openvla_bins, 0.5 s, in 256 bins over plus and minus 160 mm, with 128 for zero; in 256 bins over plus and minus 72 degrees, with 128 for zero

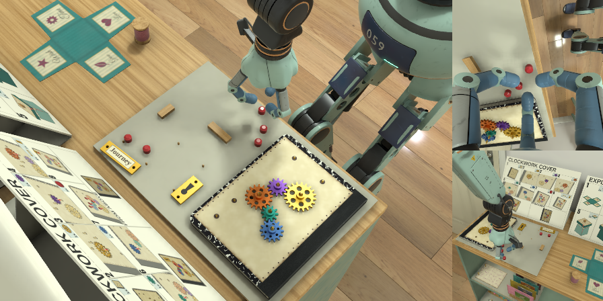R 69 -89 1064, -4 52 85, 100 3 3, 25, tips 0 -20 132, 18 10 133, -17 10 132. Camera 1713, 3 -51 -86

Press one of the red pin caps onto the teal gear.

128 128 136 128 128 128 45 128 128 128 128 128 128 128 128 128
